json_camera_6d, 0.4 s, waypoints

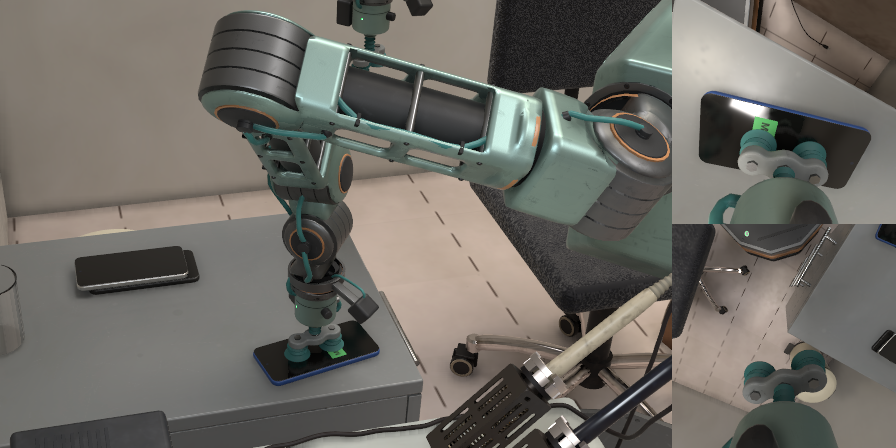R 46 -221 1541, -3 84 54, -50 45 -74, 40. L -28 165 1387, -3 84 54, -89 22 -40, 40. Camera 887, 3 -84 -54
{"right": {"position": [0.046, -0.221, 1.541], "rotation": [0.867, 0.292, -0.404, -0.497, 0.452, -0.740], "gripper": 0.040}, "left": {"position": [-0.028, 0.165, 1.387], "rotation": [0.454, 0.496, -0.740, -0.890, 0.222, -0.398], "gripper": 0.040}}

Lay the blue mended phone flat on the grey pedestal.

{"right": {"position": [0.046, -0.221, 1.541], "rotation": [0.867, 0.292, -0.404, -0.497, 0.452, -0.740], "gripper": 0.040}, "left": {"position": [-0.054, 0.121, 1.379], "rotation": [0.434, 0.502, -0.748, -0.901, 0.211, -0.380], "gripper": 0.040}}
